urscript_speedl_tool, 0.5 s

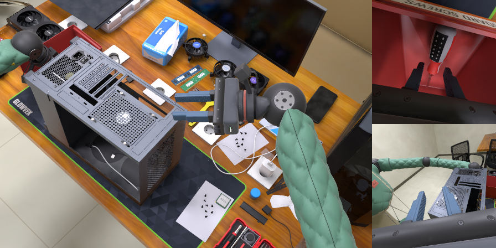R 45 670 456, -97 24 9, 9 0 100, 35. L -342 1095 864, 25 93 28, -75 0 67, 40. Camera 1139, 7 85 52, 100 -9 0

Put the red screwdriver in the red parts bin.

speedl(in_tool([0.000, -0.001, 0.000, 0.00, 0.00, 0.00]), a=5) # right
rq_move(174) # right
speedl(in_tool([-0.087, -0.001, -0.216, 0.00, 0.00, 0.00]), a=5) # left
rq_move(161) # left
